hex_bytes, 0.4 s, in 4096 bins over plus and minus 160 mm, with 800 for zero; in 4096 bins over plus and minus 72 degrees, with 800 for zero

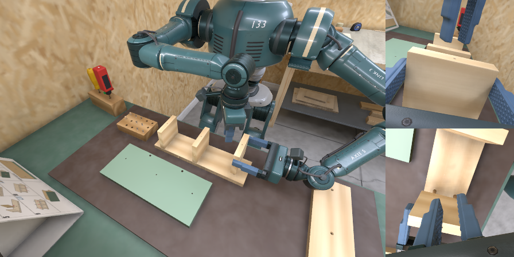R 99 407 390, 0 100 0, 0 0 100, 20. L 145 452 366, -88 0 48, 48 0 88, 100. Base. Camera 1429, -1 70 72, 100 2 0

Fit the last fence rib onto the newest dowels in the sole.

7887C28117F7809800DD47BA7FA7F380180D7FC389800800800
